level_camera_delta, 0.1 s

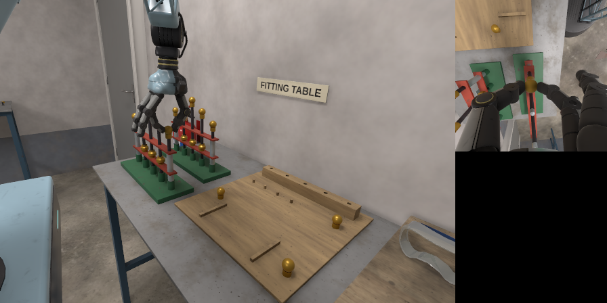R -184 215 766, -4 100 -3, -84 -5 -55, 19, tips 0 -22 174, 30 95 176, 0 20 177, -30 95 176. Camera 466, 1 36 93, 100 -4 0

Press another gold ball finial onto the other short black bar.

R500509500500500500485t500530485i500500500m500454472r500500500
